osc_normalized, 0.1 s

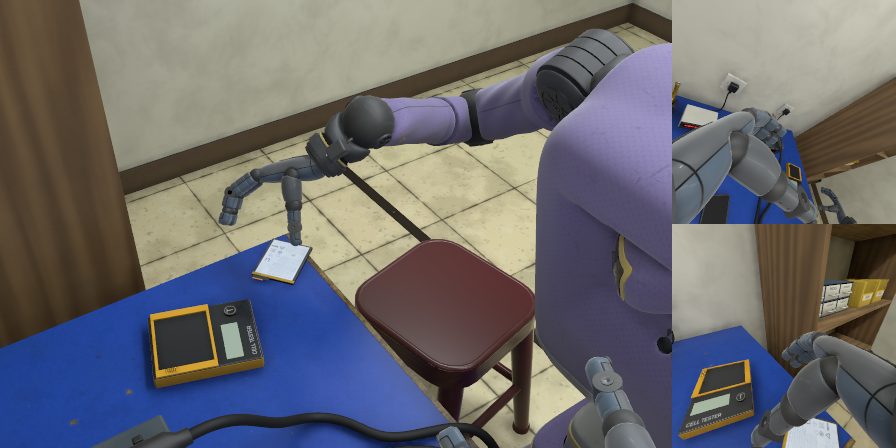R 474 -443 106, 55 35 -75, 58 -81 5, 83, tips 17 -11 104, 26 92 107, 7 92 107. L 558 104 389, -21 -96 -15, -94 16 31, 83, tips 17 11 104, 26 -92 107, 7 -92 107. Camera 807 274 779, -41 -64 -65, -85 53 0

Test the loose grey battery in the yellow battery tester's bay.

[-0.039, -0.021, -0.063, -0.016, 0.018, -0.007, -1.00, 0.000, 0.000, 0.000, 0.000, 0.000, 0.000, 0.000, 0.000, 0.000, 0.000, 0.000, 0.000, 0.000, 0.000, 0.000, -1.00, 0.000, 0.000, 0.000, 0.000, 0.000, 0.000, 0.000, 0.000, 0.000]
